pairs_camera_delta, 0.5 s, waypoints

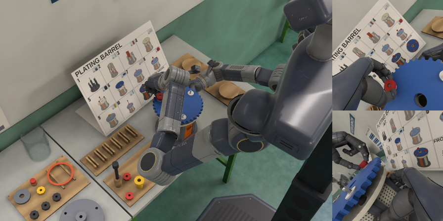R 56 -25 1609, -26 84 -49, -97 -21 14, 86, tips 15 -7 124, 20 95 126, 4 95 126, -13 95 122, -28 91 108. L -21 -57 1512, -2 62 78, 55 66 -51, 20, tips 18 -29 124, 24 -64 125, 6 -65 125, -10 -40 63, -21 -39 57. Base. Camera 1331, 2 -62 -78

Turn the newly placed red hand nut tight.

R: position x=+0 y=+0 z=+0 rotation rx=-0.1 ry=+0.0 rz=-0.3 grip=-15 thumb thumb_x=+1 thumb_y=+29 thumb_z=+2 index index_x=+0 index_y=-19 index_z=+1 middle middle_x=+0 middle_y=-8 middle_z=-1 ring ring_x=+0 ring_y=-4 ring_z=+0 little little_x=+0 little_y=+0 little_z=+1 | L: position x=-1 y=+1 z=+0 rotation rx=-1.5 ry=+33.6 rz=+42.0 grip=-15 thumb thumb_x=-3 thumb_y=-18 thumb_z=-6 index index_x=-2 index_y=+9 index_z=-3 middle middle_x=+0 middle_y=+11 middle_z=-4 ring ring_x=+0 ring_y=+0 ring_z=-5 little little_x=+0 little_y=-1 little_z=-4 | base forward=+0 left=+0 turn_left=+0.0
